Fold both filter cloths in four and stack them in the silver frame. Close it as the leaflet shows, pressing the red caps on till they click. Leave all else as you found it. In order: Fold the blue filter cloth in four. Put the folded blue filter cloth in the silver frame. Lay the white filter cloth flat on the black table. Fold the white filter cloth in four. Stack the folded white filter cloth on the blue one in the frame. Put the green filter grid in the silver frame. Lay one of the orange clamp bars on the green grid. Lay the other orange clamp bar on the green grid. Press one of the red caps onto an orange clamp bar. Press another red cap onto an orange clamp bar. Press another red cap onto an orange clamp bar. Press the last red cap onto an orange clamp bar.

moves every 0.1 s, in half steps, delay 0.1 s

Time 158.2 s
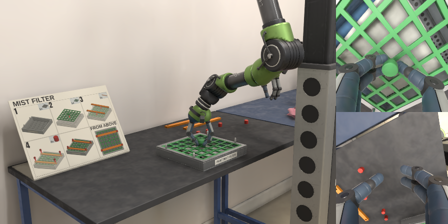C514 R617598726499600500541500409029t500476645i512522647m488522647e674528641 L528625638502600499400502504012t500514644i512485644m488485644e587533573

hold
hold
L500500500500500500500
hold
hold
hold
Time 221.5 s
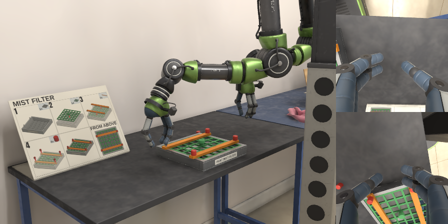C514 R578603670500600499546500411032t500475645i512524647m488524646e655538703 L488602577500600499423499437031t500525646i512477646m488477646e587541595

R539472558 L539510622502514499500
R520486528 L539508622502514499500
L540510624502514499500
L537510623502512499500
L537510623502512499500
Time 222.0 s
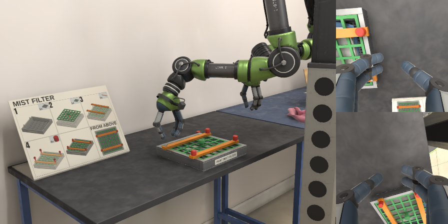C514 R585598680499600500547500411032t500475645i512524647m488524646e668533706 L497604604500600499416499445031t500525646i512477646m488477646e593540587

L538510625502512499500
L538508625503514501500
L538508625503514501500
L540510624502514499500
L539510626503512498500
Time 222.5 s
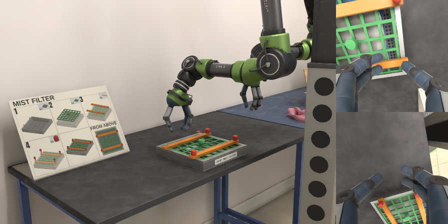C514 R584598680500600500546500411032t500475645i512524647m488524646e667533706 L506607632499600499411498454031t500525646i512477646m488477646e586540581

L539510626502512496500
L538508625501512497500
L538508625502514499500
L538508625502514499500
L538508625502512499500
